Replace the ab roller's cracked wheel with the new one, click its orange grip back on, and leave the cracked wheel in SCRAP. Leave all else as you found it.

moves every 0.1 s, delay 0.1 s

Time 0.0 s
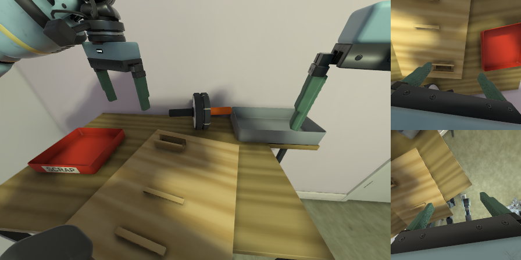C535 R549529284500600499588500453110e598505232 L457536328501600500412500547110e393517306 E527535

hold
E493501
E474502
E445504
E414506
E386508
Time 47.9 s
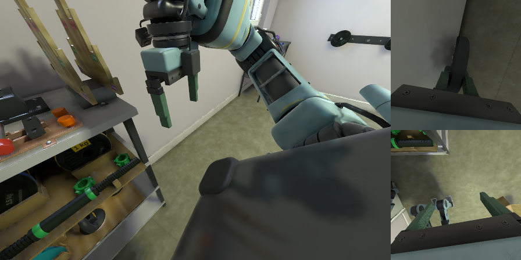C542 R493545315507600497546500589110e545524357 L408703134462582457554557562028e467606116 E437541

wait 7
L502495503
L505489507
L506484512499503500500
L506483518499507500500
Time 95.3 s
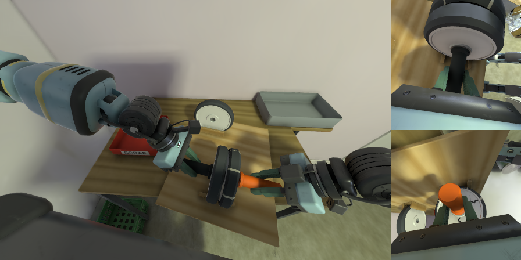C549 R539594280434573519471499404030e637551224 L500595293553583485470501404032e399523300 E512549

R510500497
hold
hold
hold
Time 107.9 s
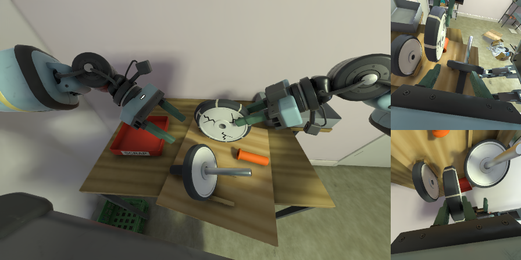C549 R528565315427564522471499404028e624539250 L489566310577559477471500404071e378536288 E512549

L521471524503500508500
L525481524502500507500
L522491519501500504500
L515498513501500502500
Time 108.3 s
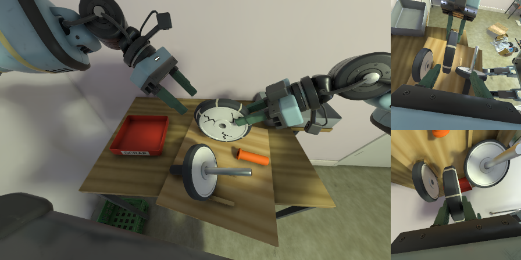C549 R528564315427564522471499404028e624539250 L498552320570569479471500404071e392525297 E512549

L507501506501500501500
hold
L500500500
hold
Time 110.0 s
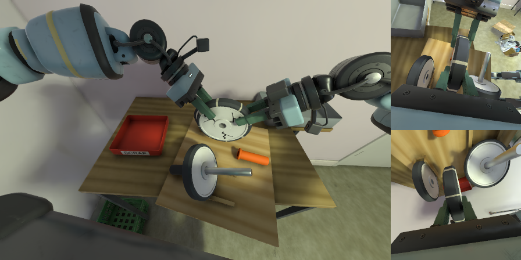C549 R528564315426564522471500404028e625539250 L513563320568571481472501404029e404525303 E512549

R500499500500501500500
hold
hold
hold
R500500500500500500540
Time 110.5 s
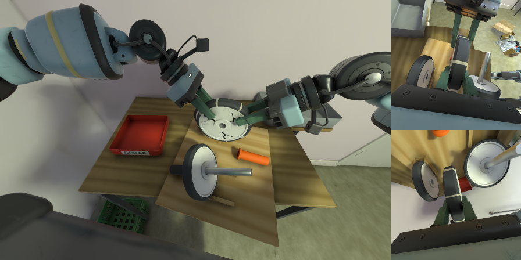C549 R528564314426564522471500404028e625539250 L513563320568570481472501404028e404525303 E512549

R500500500500500500540
R500500500500501500540
hold
hold
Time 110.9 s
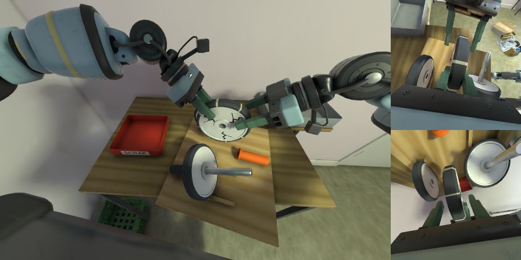C549 R528564315427564522471500404071e625539250 L512563320568571481472501404028e404525303 E512549

hold
R504498499
R509492497
R518485497 L496498501
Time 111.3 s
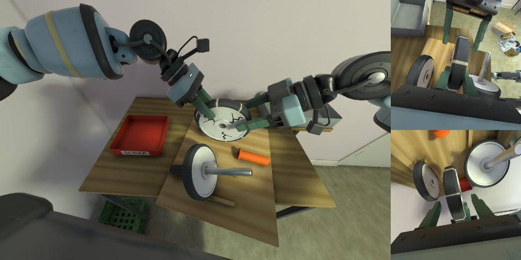C549 R530562314427564522471500404071e626538249 L513563320568571481472501404028e404525302 E512549

R529480498 L488496504
R532486509 L476494507
R527502525500500501500e499504502 L464491511500500500500
R515518536499500502500e491509514 L456489514499500501500
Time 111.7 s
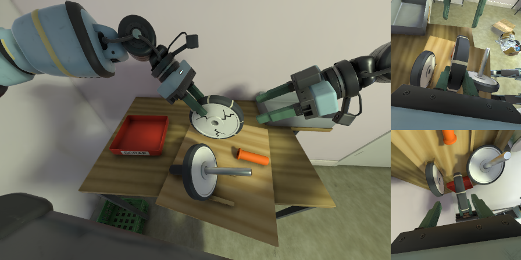C549 R541557317426564523470500404071e628538245 L505561322568571482472502404028e400526301 E512549

R500529538 L452488515497498502500
R490533535 L453489514494495503500
R486532531501501501500 L458492512491492506500
R487527524 L465494510489491508500e491494492
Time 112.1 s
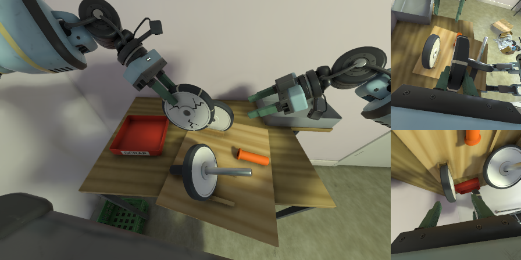C549 R541569332425562522471499404071e623543253 L485557328566573480477494403028e389527295 E512549

R491520517 L473497508488491509500e496493495
R495511510 L477498506487490508500e499492497
L478500506487490508500e500493498
L478502506488490509500e500497499
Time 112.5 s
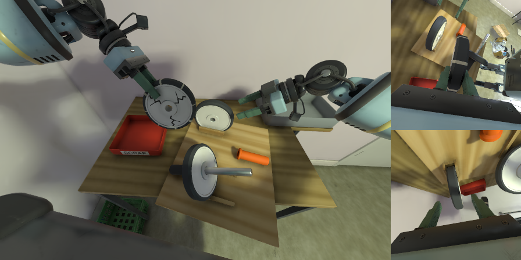C549 R537576339425562523470499405071e617548259 L473556331559577475493474404028e386524292 E512549

L479504506488490509500
R500500500 L479506506488490509500
L479508506488490508500
L479511506487490508500
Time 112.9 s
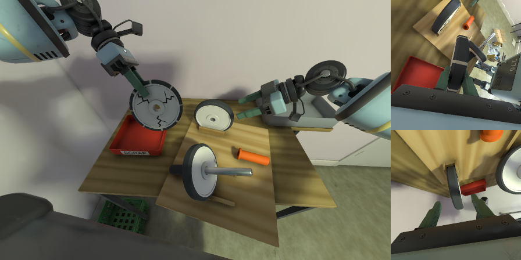C549 R537576339425562523470499405071e617548259 L463558334552579469513457411028e386523292 E512549

L478513506487490509500
L478515506488490509500
L479517506488490509500
L479518506488490509500
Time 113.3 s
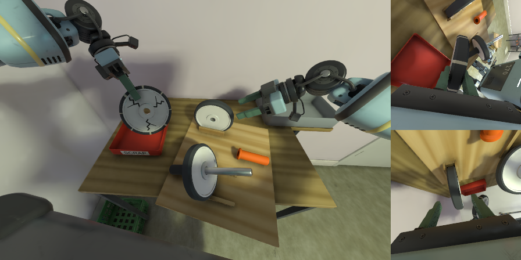C549 R537576339425562523470499405071e617548259 L454564337547579462532444424028e387524293 E512549

L479518506488490508500e504504504
L481515505489492507500e506502505
L485512504492494506500
L492507503495496504500
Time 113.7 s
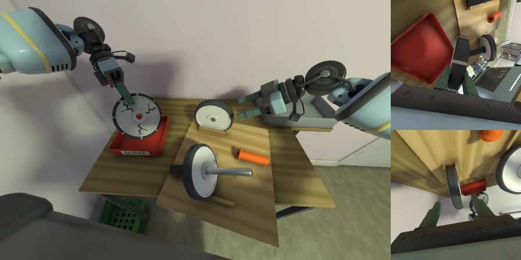C549 R537576339425562523470499405071e617548259 L445572339543578454549437439028e389526295 E512549

L497502501
hold
hold
L500499500
R499501500 L500500500
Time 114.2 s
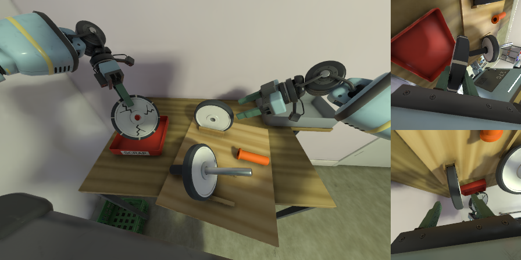C549 R537576339425562523470499405071e617548259 L444574340542578453552437442028e390527296 E512549

R495504501 L500506500499500499500
R489508503 L500514500
R483512505499500501500 L500521500
R480514506 L500524499500500498500
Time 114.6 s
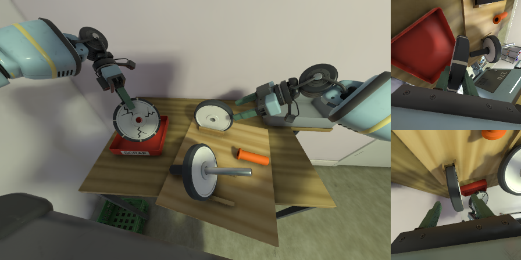C549 R534579340425562523470499405071e615549260 L444578340543577453551436443028e390529296 E512549

R483513505 L500521499
R487510503500500500460 L500515500
R490507502500500500460 L500510500
R493506502500500500460 L500508500
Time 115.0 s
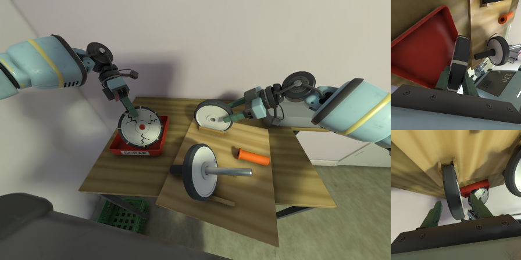C549 R527584342424561522470498405059e611552264 L444586340544576453550435443028e389533296 E512549

R496504501500500500460 L500505500
R498501500500500500462 L500502500
R500500500
hold
hold
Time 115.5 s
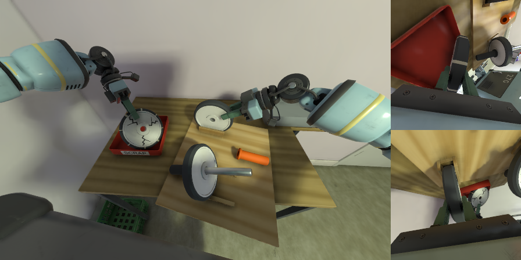C549 R526585342424561523470498405028e609552265 L444588340544576453551436443028e389534297 E512549

hold
L500499499500500500540
L500499499500500500540
L500500500500500500540
L500500500499500500527
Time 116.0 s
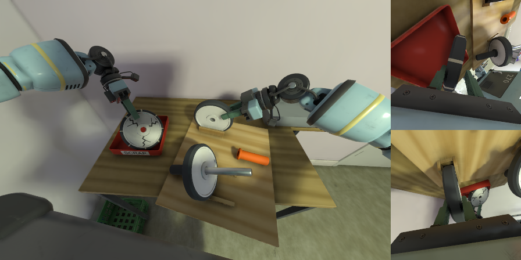C549 R526585342424561523470498405028e609552265 L444588340544577453551436442051e389534297 E512549

L500500500
L500500500500500500500
L498504502501500501500
L496511505502500501500
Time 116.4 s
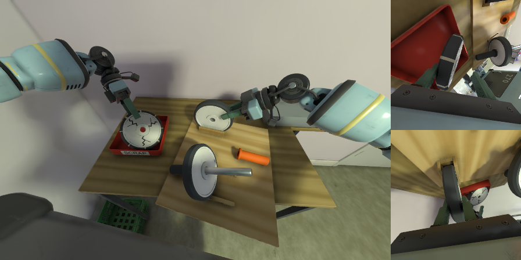C549 R526585342424561523470498405028e609552265 L444588340544576452551435443078e389534297 E512549

L494518507502500502500
L493521508503500503500
L493522508503500503500e505503503
L493522508503500502500
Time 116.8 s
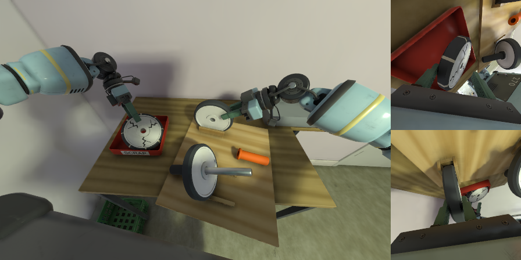C549 R526585342424561523470498405028e609552265 L441595343541579455553439441078e391537298 E512549

L491520510
L488515512501500501500
L487503514501500501500
L487490514
